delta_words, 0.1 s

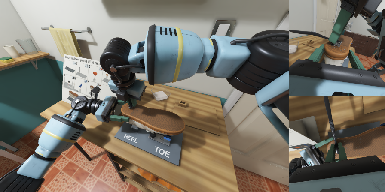R -51 289 307, 7 97 25, 92 3 -38, 12. L -66 326 295, 99 1 -14, -14 2 -99, 76. Base. Camera 467, 0 64 77, 100 0 0

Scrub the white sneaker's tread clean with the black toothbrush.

R right 7 down 1 away 14 tipaway 0 close 12 L right 0 tipaway 0 close 10 B500500500
